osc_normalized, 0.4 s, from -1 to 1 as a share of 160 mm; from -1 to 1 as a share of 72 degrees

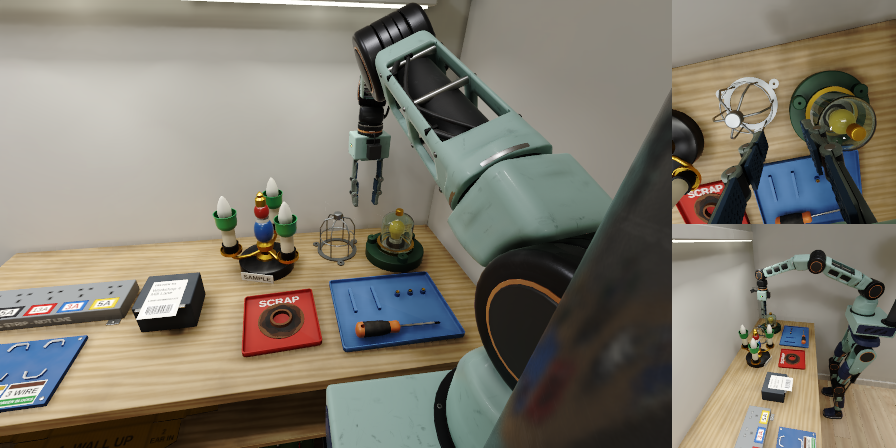R 699 -16 190, 0 0 -100, 9 -100 0, 46. Base. Camera -87 187 580, 85 -13 -51, -14 -99 2

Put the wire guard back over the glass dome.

[0.097, 0.404, -0.089, 0.002, -0.002, -0.040, 0.33, 0.000, 0.000, 0.000]
